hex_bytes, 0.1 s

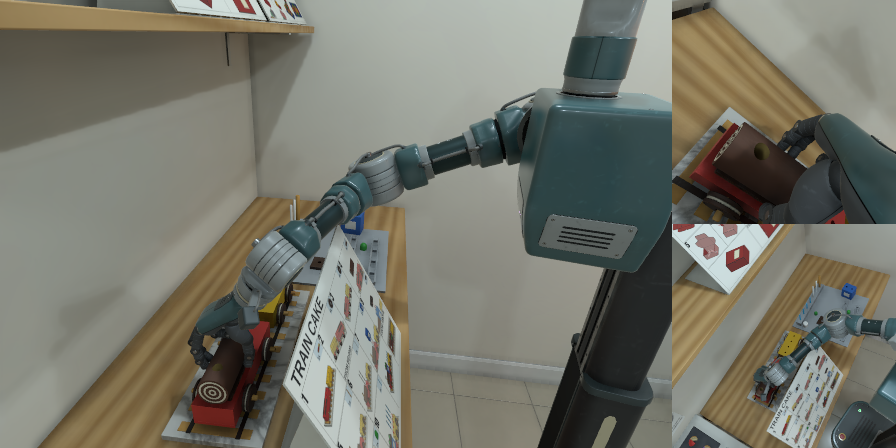R -177 519 536, 5 100 3, -99 5 9, 58, tips 15 10 124, 24 83 126, 6 83 125, -10 41 66, -21 39 60. Base. Camera 615, 1 43 90, 100 -3 0

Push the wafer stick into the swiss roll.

7DF7F8783800800800649800800800800800800800800800800800800800800800800800800
